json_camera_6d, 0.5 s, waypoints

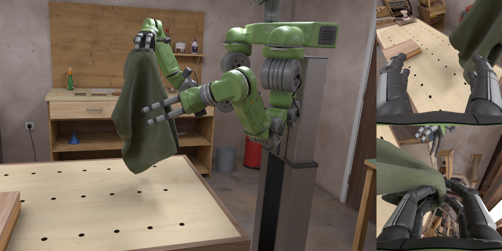R -165 -264 1212, -5 57 -82, 3 -82 -57, 0, tips 19 -3 146, 18 14 148, -18 12 148, -18 -5 146. L -78 -41 998, -83 26 49, 44 -21 87, 126, tips 18 74 147, 18 -74 147, -18 -74 147, -18 74 147. Base. Camera 1478, 5 -97 -25
{"right": {"position": [-0.165, -0.264, 1.212], "rotation": [0.998, 0.056, -0.022, 0.033, -0.821, -0.570], "gripper": 0.000, "thumb": [0.019, -0.003, 0.146], "index": [0.018, 0.014, 0.148], "middle": [-0.018, 0.012, 0.148], "ring": [-0.018, -0.005, 0.146]}, "left": {"position": [-0.078, -0.041, 0.998], "rotation": [-0.333, -0.941, -0.057, 0.443, -0.210, 0.872], "gripper": 0.126, "thumb": [0.018, 0.074, 0.147], "index": [0.018, -0.074, 0.147], "middle": [-0.018, -0.074, 0.147], "ring": [-0.018, 0.074, 0.147]}, "base": [0.000, 0.000, 0.000]}

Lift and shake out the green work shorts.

{"right": {"position": [-0.160, -0.259, 1.203], "rotation": [0.984, 0.002, 0.177, 0.103, -0.818, -0.565], "gripper": 0.000, "thumb": [0.018, 0.031, 0.122], "index": [0.018, -0.038, 0.108], "middle": [-0.018, -0.039, 0.108], "ring": [-0.018, 0.039, 0.109]}, "left": {"position": [-0.078, -0.041, 0.998], "rotation": [-0.333, -0.941, -0.058, 0.443, -0.210, 0.872], "gripper": 0.126, "thumb": [0.018, 0.074, 0.147], "index": [0.018, -0.074, 0.147], "middle": [-0.018, -0.074, 0.147], "ring": [-0.018, 0.074, 0.147]}, "base": [0.000, 0.000, 0.000]}
